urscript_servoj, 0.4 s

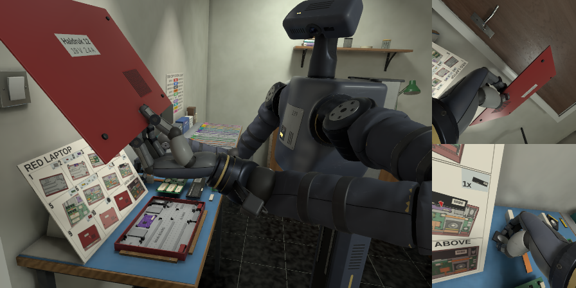R joints 22 23 -7 91 5 -76 55, 618 -351 30, 17 18 -97, 72 -69 0, 11, tips 15 29 124, 15 64 125, 6 44 66, -10 40 58, -21 40 53. L joints 47 90 -67 139 -55 -55 -60, 482 321 443, 49 -14 86, -86 3 50, 0, tips 15 -41 124, 21 -53 124, 7 -51 125, -12 -48 118, -28 -53 108. Torso joints 707. Base. Camera 416 723 522, -11 -95 -29, -99 10 4
servoj([0.3816, 0.4026, -0.1229, 1.5796, 0.0823, -1.3251, 0.9573]) # right
rq_move(227) # right
set_thumb([0.015, 0.029, 0.124]) # right
set_index([0.015, 0.064, 0.125]) # right
set_middle([0.006, 0.044, 0.066]) # right
set_ring([-0.010, 0.040, 0.058]) # right
set_little([-0.021, 0.040, 0.053]) # right
servoj([0.8281, 1.5789, -1.1642, 2.4285, -0.9535, -0.9540, -1.0559]) # left
rq_move(255) # left
set_thumb([0.015, -0.041, 0.124]) # left
set_index([0.021, -0.053, 0.124]) # left
set_middle([0.007, -0.051, 0.125]) # left
set_ring([-0.012, -0.048, 0.118]) # left
set_little([-0.028, -0.053, 0.108]) # left
set_torso([0.707])
set_base([0.000, 0.000, 0.0000])

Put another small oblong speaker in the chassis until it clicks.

servoj([0.4733, 0.4267, -0.0975, 1.7272, 0.0491, -1.6057, 1.0300]) # right
rq_move(255) # right
set_thumb([0.015, 0.035, 0.123]) # right
set_index([0.015, 0.059, 0.124]) # right
set_middle([0.006, 0.044, 0.065]) # right
set_ring([-0.011, 0.041, 0.057]) # right
set_little([-0.021, 0.041, 0.053]) # right
servoj([0.8290, 1.5791, -1.1633, 2.4287, -0.9536, -0.9543, -1.0555]) # left
set_thumb([0.014, -0.081, 0.099]) # left
set_index([0.019, -0.032, 0.114]) # left
set_middle([0.005, -0.041, 0.120]) # left
set_ring([-0.012, -0.045, 0.116]) # left
set_base([0.000, 0.000, -0.0001])
